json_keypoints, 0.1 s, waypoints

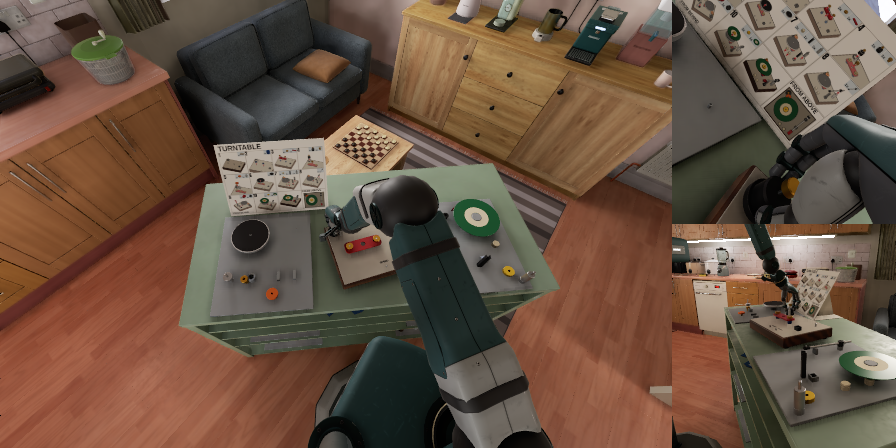R 438 495 82, 0 0 -100, 62 78 0, 27, tips 15 25 124, 23 66 125, 6 67 125. Base. Head 32 58. Camera -1 210 942, 45 28 -85, 53 -85 0
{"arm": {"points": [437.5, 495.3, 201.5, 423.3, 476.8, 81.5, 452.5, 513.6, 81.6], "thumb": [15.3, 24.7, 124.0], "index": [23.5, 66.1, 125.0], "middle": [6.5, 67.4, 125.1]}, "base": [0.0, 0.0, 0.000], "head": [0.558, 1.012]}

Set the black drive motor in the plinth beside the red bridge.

{"arm": {"points": [437.4, 495.0, 197.3, 427.7, 482.1, 77.2, 448.2, 507.8, 77.3], "thumb": [16.1, 36.5, 121.5], "index": [22.5, 59.3, 123.3], "middle": [6.3, 60.6, 122.3]}, "head": [0.561, 1.012]}
